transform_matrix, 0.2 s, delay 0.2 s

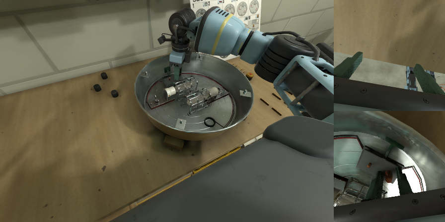R 627 -297 32, 0 0 -100, 69 -72 0, 28. L 342 412 149, 0 -1 -100, 0 -100 1, 110. Base. Head -26 52. Camera 193 -33 413, 56 -27 -78, -43 -90 0
right matrix: 0.720 0.694 0.003 0.627 0.694 -0.720 0.003 -0.297 0.004 0.000 -1.000 0.032; gripper: 0.028
left matrix: 1.000 0.001 -0.001 0.342 0.001 -1.000 -0.011 0.412 -0.001 0.011 -1.000 0.149; gripper: 0.110
base: 0.000 0.000 0.000
head: -0.449 0.902

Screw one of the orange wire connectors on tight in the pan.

right matrix: 0.369 0.929 -0.001 0.627 0.929 -0.369 -0.005 -0.297 -0.005 0.001 -1.000 0.032
head: -0.447 0.902
